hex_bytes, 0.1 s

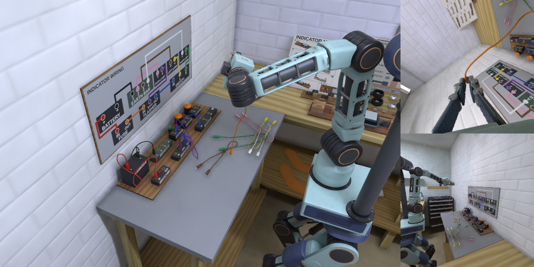R 120 492 1004, 4 15 99, -35 93 -13, 11. Base. Camera 1009, 0 63 77, 100 0 0

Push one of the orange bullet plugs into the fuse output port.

800800800800800800FF6800800800
